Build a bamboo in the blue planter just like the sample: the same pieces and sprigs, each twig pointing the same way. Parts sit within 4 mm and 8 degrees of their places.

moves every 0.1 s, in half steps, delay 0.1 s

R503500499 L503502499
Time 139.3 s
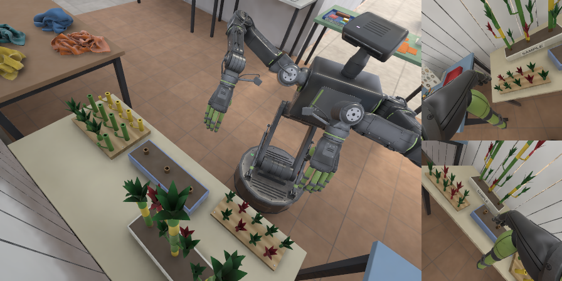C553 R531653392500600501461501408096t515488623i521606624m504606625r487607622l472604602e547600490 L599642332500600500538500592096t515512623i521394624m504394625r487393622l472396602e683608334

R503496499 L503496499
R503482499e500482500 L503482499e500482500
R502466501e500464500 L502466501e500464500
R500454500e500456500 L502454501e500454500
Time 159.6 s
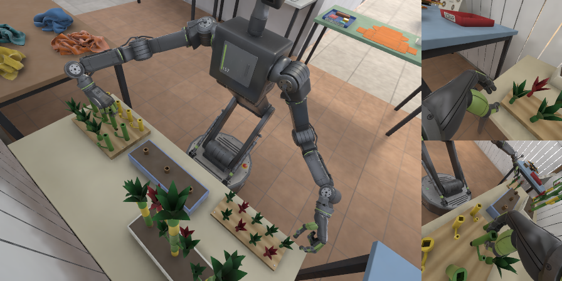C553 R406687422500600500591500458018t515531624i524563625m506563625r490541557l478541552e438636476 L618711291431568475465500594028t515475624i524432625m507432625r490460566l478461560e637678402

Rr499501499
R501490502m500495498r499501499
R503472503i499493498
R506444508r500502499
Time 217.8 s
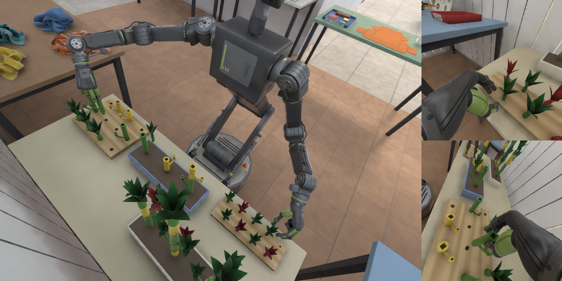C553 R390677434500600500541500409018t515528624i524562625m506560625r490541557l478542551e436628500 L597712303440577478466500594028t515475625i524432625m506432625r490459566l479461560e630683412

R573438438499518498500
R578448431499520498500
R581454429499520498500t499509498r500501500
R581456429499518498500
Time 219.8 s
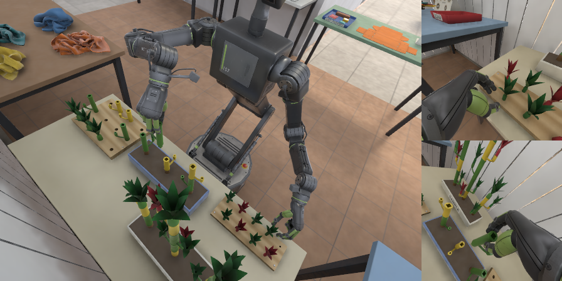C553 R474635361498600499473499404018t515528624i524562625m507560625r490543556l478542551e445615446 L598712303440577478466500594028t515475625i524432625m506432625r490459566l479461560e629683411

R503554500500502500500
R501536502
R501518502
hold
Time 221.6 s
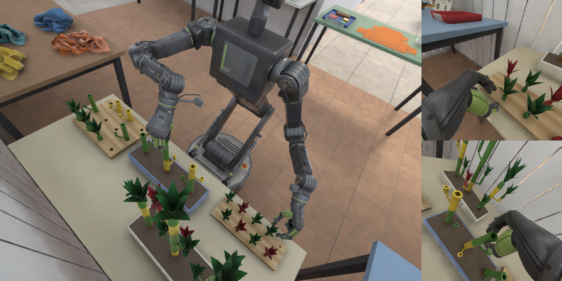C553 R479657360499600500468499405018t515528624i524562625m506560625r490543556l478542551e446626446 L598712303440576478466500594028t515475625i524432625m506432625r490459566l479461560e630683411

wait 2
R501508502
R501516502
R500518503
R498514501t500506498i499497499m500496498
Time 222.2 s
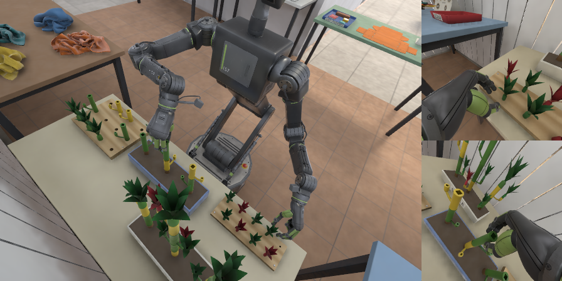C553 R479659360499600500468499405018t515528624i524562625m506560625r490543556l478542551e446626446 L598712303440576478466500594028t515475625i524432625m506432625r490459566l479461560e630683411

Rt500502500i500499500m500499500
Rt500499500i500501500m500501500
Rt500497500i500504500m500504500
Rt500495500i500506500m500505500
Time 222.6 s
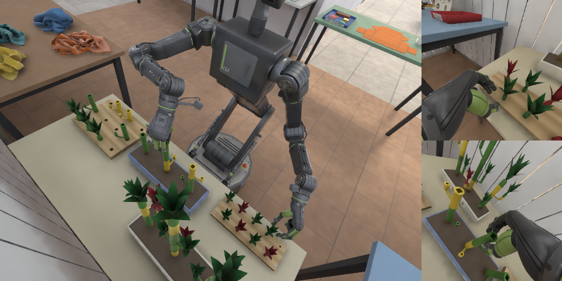C553 R479660360499600500468499405021t515526625i524563625m506561626r490543556l478542551e446627447 L598712303440576478466500594028t515475625i524432625m506432625r490459566l479461560e630683411

Rt500492500i500510500m500512500r500498503l501498502
Rt500496500m500510500r500499503l501498505
Rr500498507l500499504
Ri500501500m500502500r500499503l500499503
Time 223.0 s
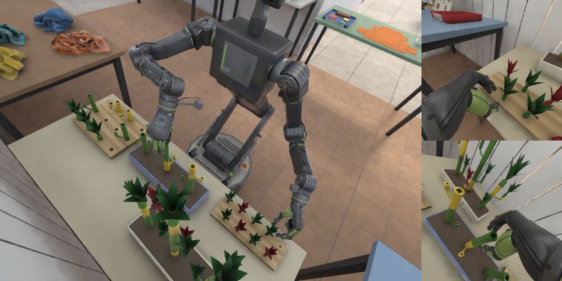C553 R479660360499600500468499405037t514520625i524572625m506572625r490542559l479540554e446627446 L598712303440576478466500594028t515475625i524432625m506432625r490459566l479461560e630683411

Rr500497504
Rr500499503l500500502
Rr500499503l500500502
R498500501
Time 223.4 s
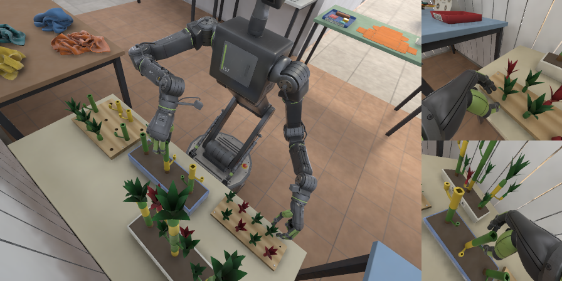C553 R479660360499600500468499405038t515520625i524573625m506573625r490539564l478539557e446627446 L598712303440576478466500594028t515475625i524432625m506432625r490459566l479461560e630683411

R500484503r500500502l501500502e496484501
R500464503r500501501
R492454506
R480454517500502500500l500500501
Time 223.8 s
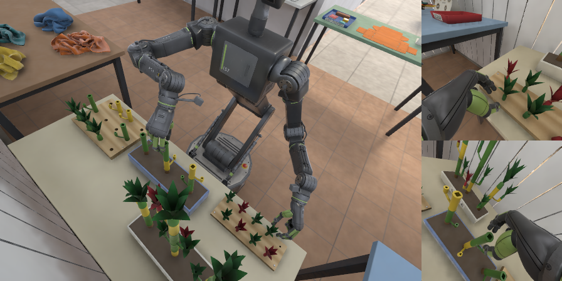C553 R479655360499600500468499405038t515520625i524573625m506573625r490540566l479539559e446624446 L598712303440576478466500594028t515475625i524432625m506432625r490459566l479461560e630683411

R450480543500512500500
R420508567500520500500
R407522579500528500500
R407524579500536500500e468506590
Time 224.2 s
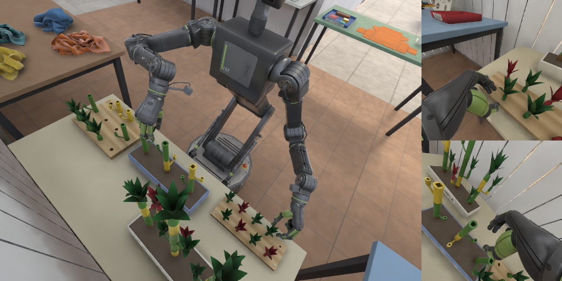C553 R466652371498600500458499409038t515520625i524573625m506573625r490540566l478539560e441623455 L598712303439576478466500594028t515475625i524432625m506432625r490459566l479461560e630683411

R408524577500538500500
R408526577502538499500
R408526577502538499500
R408524577500538500500
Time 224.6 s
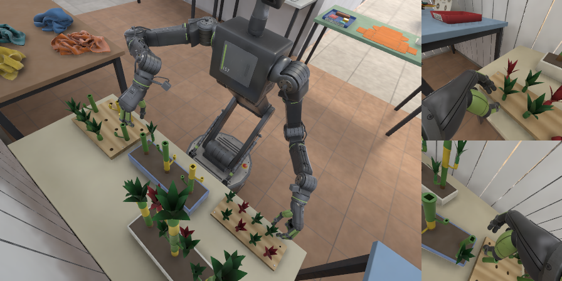C553 R446657388499600500434499425038t515520625i524573625m506573625r490540566l478539560e435625474 L598712303439576478466500594028t515475625i524432625m506432625r490459566l479461560e630683411

R407522579500538500500e496496576
R408524580502536499500e499492574
R408524577502536499500e503492566
R408524577500538500500
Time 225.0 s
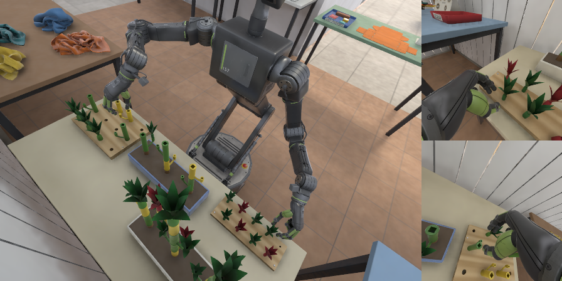C553 R425662405500600500415500447038t515520625i524573625m506573625r490540566l478539560e434624492 L597712303440576478466500594028t515475625i524432625m506432625r490459566l479461560e630683411

R408524577501538502500
R407524579501538502500
R408522577500538500500
R408524577500538500500
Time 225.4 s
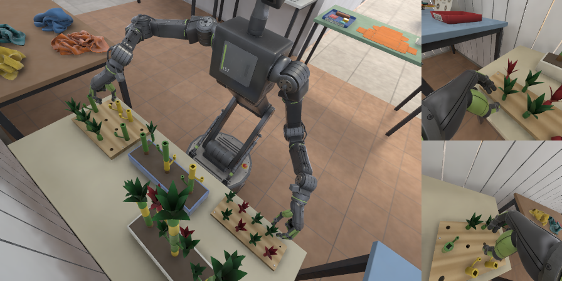C553 R408666420500600500405500470038t515520625i524573625m506573625r490540566l478539560e436624504 L598712303440576478466500594028t515475625i524432625m506432625r490459566l479461560e630683411

R408524577500538500500
R410524576500536500500e505492522
R410524576500536500500
R414528572501532502500
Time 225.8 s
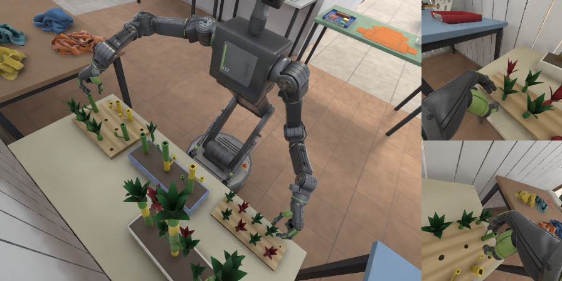C553 R385672439501600500400501501038t515520625i524573625m506573625r490540566l478539560e437623511 L597712303440576478466500594028t515475625i524432625m506432625r490459566l479461560e630683411

R436544554501522502500
R459556535501514502500
R482550515
R495536504498502501500
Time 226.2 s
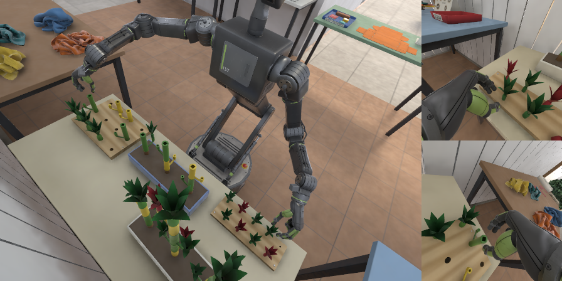C553 R373680450501600500401501516038t515520625i524573625m506573625r490540566l478539560e438625510 L597712303440577478466500594028t515475625i524432625m506432625r490459566l479461560e630683411

R502520499
hold
hold
hold
hold
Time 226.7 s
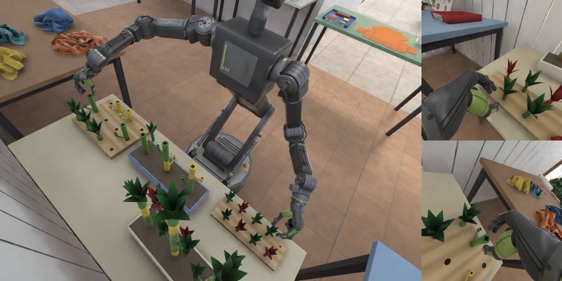C553 R372685450500600500401500517038t515520625i524573625m506573625r490540566l478539560e438626510 L597712303440577478466500594028t515475625i524432625m506432625r490459566l479461560e630683411

R497514503
R494530505
R497538505
R498538504t500506500i500495500m500495500
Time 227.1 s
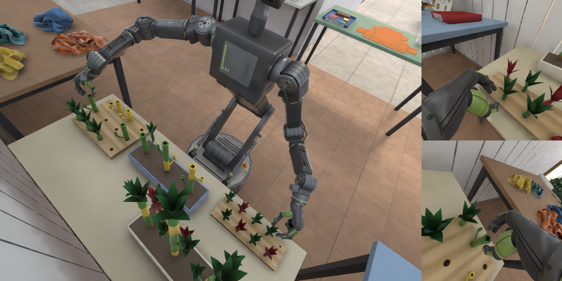C553 R371688451500600500401500517038t515520625i524573625m506573625r490540566l478539560e438627510 L597712303440576478466500594028t515475625i524432625m506432625r490459566l479461560e630683411

R498532501
R500524500i500495500m500495500
R502514499t500505500i500495500m500495500
Rt500505500i500495500m500495500
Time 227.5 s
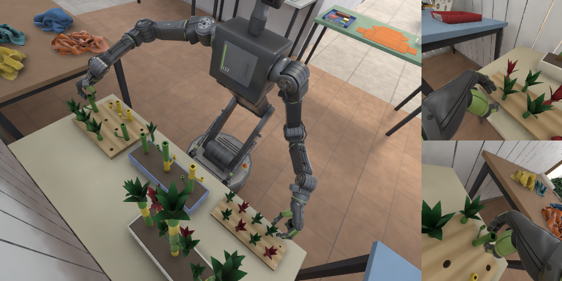C553 R371695451500600500401500517027t515526625i524567625m506568625r490540566l478539560e438629509 L597712303440577478466500594028t515475625i524432625m506432625r490459566l479461560e630683411

Rt500505500i500495500m500495500
Rt500502500m500495500
Rt500500499i500500499m500494500
Rt501506498i499497499m500498499
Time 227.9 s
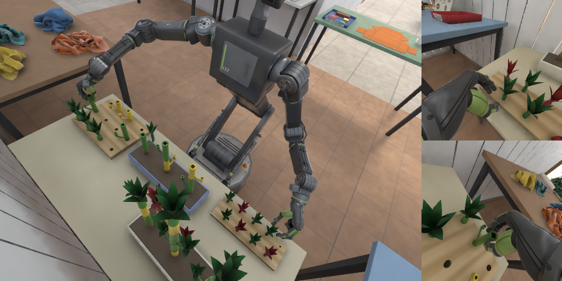C553 R371695451500600500401500517020t515528625i524564626m506563626r490540566l478539560e438630509 L597712303440577478466500594028t515475625i524432625m506432625r490459566l479461560e630683411

Rt501511497i499496499m500498498r500500498l501500498
Rr500500497
Rl501500497
R501498502i499495498r500500497
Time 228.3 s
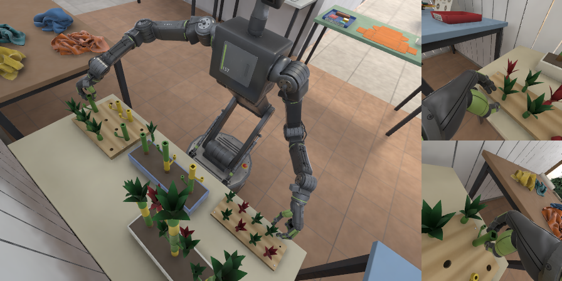C553 R371695451500600500401500517019t515530624i524564626m506563625r490540564l479539558e438630509 L597712303440577478466500594028t515475625i524432625m506432625r490459566l479461560e630683411

R501484502t501508498m500496498r500500497l500500498
R500470500l500500498
R500466500t501509498r500500497l500500498
R500472500
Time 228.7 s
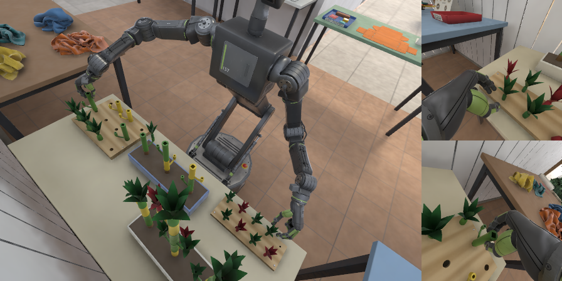C553 R371691451500600500401500517018t515530624i523564625m506563625r490540561l479539555e438629510 L597712303440577478466500594028t515475625i524432625m506432625r490459566l479461560e630683411

R500484500m500497499r500501497l501501498
hold
Ri500495499r500501498l500501498
hold
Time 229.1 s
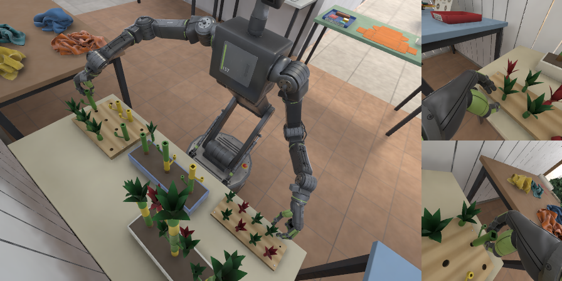C553 R371688451500600500401500517018t515530624i523564625m506563625r490541558l479540553e438627510 L597712303440577478466500594028t515475625i524432625m506432625r490459566l479461560e630683411

hold
R502480499i499494499r499501499l500501499e497488500
R503456497500498500500e497478505
R514426488500492500500
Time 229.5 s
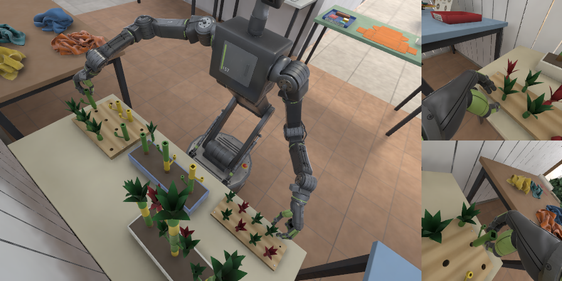C553 R371686451500600500401500517018t515530624i524564625m506563625r490541557l478541552e438626510 L597712303440577478466500594028t515475625i524432625m506432625r490459566l479461560e630683411

R531410474500482500500r500502499
R550412457500466500500t501510498m500496499
R570430441500450500500t501511498i499493498
R581444429500444500500t501512497
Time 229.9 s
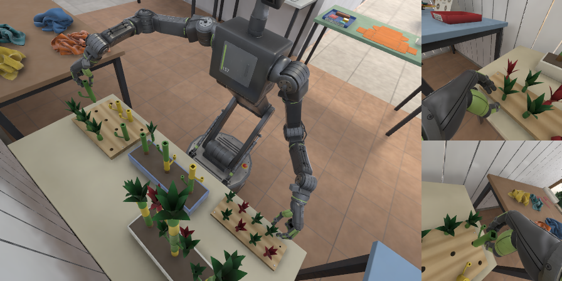C553 R380666444500600500400500497018t515530624i524564626m507563625r490543556l478542551e438621513 L597712303440576478466500594028t515475625i524432625m506432625r490459566l479461560e630683411

R586456425500442500500m499495498
R587462424500440500500t502511497
R589460422497440500500e493488482
R590460421497440500500
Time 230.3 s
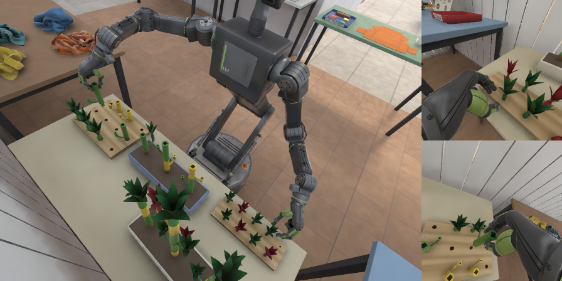C553 R396657430499600500408499460017t514531624i525563626m506562625r490543556l478542551e438619513 L597712303440577478466500594028t515475625i524432625m506432625r490459566l479461560e630683411

R587462424499440498500
R587462424499440498500
R588460421499440498500
R587460424499440498500i498492498m500497499
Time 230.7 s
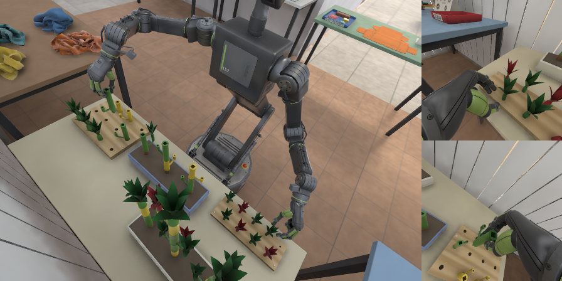C553 R418647410500600499441499419017t515531625i525564626m506562625r490543556l478542551e436618506 L597712303440577478466500594028t515475625i524432625m506432625r490459566l479461560e630683411

R587460424499440498500
R589460422499440498500
R587462424499440498500
R586462425499442498500e502484412
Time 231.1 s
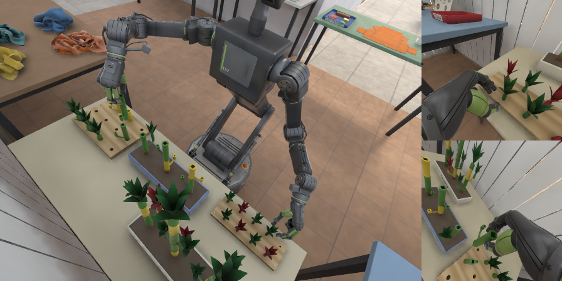C553 R435639395501600499477499403017t515531625i524564626m506562625r490543556l478542551e433618490 L597712303440577478466500594028t515475625i524432625m506432625r490459566l479461560e630683411

R587460424499442498500
R589460422499440498500
R589462425499442498500
R587462427497444500500
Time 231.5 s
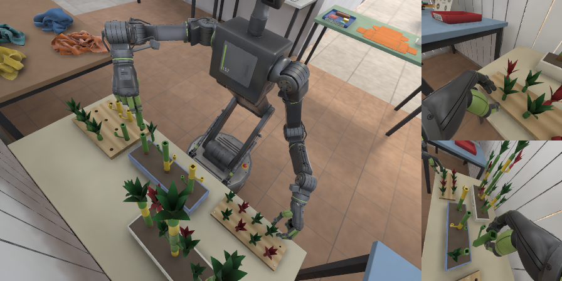C553 R457629376503600500528499404017t515531625i524564626m506562625r490543556l478542551e435614468 L597712303440577478466500594028t515475625i524432625m506432625r490459566l479461560e630683411

R584462426497448500500
R575468437499464498500
R560480450500480500500
R537500469500490500500
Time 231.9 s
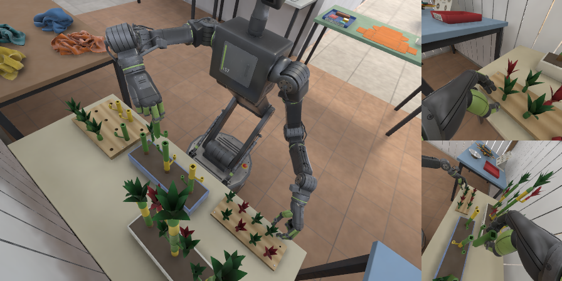C553 R474622361503600501558499418017t515531625i524564626m506562625r490543556l478542551e445609446 L598712303440577478466500594028t515475625i524432625m506432625r490459566l479461560e630683411

R517516489
R503516497
Ri498491497m501497499
hold
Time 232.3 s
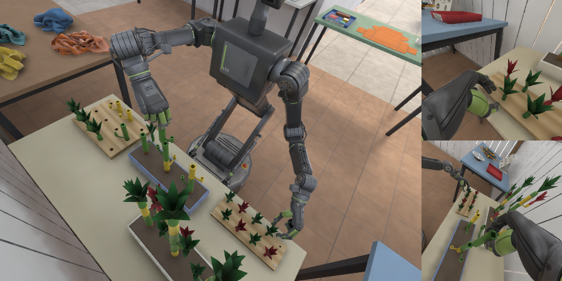C553 R478624358503600501560499420017t515531625i524564626m506562625r490543556l478542551e448609440 L597712303440577478466500594028t515475625i524432625m506432625r490459566l479461560e630683411

R500500503
hold
hold
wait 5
R503508510500504500500e490502516 L490508498
